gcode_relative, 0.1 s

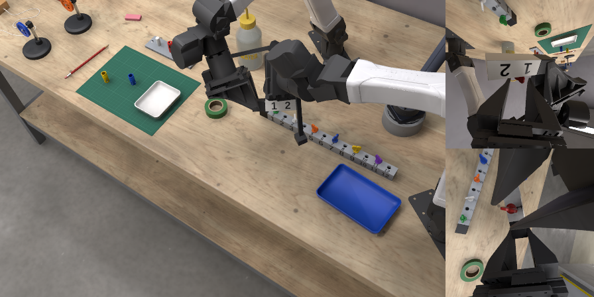R 366 -63 166, -10 61 -78, 32 77 56, 24. L 323 -70 194, 10 -83 -54, 97 -3 23, 32. Camera 573 644 1070, -9 -56 -82, -95 29 -10

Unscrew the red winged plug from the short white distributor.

T1 G91 G1 X-0.3 Y0.3 Z1.3 A-0.4 B-1.3 C1.6 S14.4
T2 G91 G1 X-0.8 Y1.0 Z-2.2 A0.6 B2.1 C-1.9 S32.5
